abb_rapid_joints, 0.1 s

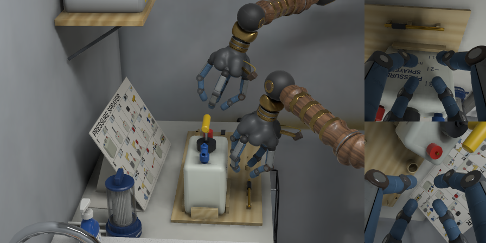R joints 16 60 -92 101 43 -78 70, 628 167 283, 30 24 -92, 91 23 36, 45, tips 0 -33 179, 33 0 178, 0 33 179, -33 0 179. L joints -62 -33 44 129 11 -87 10, 468 278 157, 33 4 -94, -90 31 -30, 49, tips 0 39 179, 30 0 180, 0 -30 180, -30 0 180. Torso joints 637. Base. Camera -191 1672 1084, 47 -76 -45, -86 -52 -3
T_ROB_R: MoveAbsJ [16.3,59.8,-92.0,101.2,43.2,-78.3,69.8], vmax, fine, tool0;
T_ROB_R: g_MoveTo 45.4;
T_ROB_R: Set_thumb [0.0,-32.5,178.7];
T_ROB_R: Set_index [33.0,0.2,178.4];
T_ROB_R: Set_middle [-0.2,32.5,178.6];
T_ROB_R: Set_ring [-33.0,-0.2,178.9];
T_ROB_L: MoveAbsJ [-61.6,-32.7,43.6,128.7,11.3,-86.9,9.6], vmax, fine, tool0;
T_ROB_L: g_MoveTo 49.1;
T_ROB_L: Set_thumb [0.0,38.7,179.3];
T_ROB_L: Set_index [30.0,0.0,179.6];
T_ROB_L: Set_middle [0.0,-30.1,179.5];
T_ROB_L: Set_ring [-30.0,0.0,179.6];
Set_torso [636.5];
Set_base [0.0,0.0,0.0];

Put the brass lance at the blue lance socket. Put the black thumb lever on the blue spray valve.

T_ROB_R: MoveAbsJ [20.4,61.2,-96.4,101.0,43.6,-74.5,60.1], vmax, fine, tool0;
T_ROB_R: g_MoveTo 45.9;
T_ROB_R: Set_thumb [0.0,-33.2,178.6];
T_ROB_R: Set_index [32.8,0.3,178.5];
T_ROB_R: Set_middle [-0.2,33.5,178.5];
T_ROB_R: Set_ring [-33.2,-0.2,178.9];
T_ROB_L: MoveAbsJ [-65.7,-26.4,45.1,122.8,10.7,-90.9,8.5], vmax, fine, tool0;
T_ROB_L: g_MoveTo 35.8;
T_ROB_L: Set_thumb [0.0,29.8,178.3];
T_ROB_L: Set_index [24.2,0.0,177.5];
T_ROB_L: Set_middle [0.0,-24.2,177.5];
T_ROB_L: Set_ring [-24.3,0.0,177.5];
Set_base [0.1,-0.1,0.0];
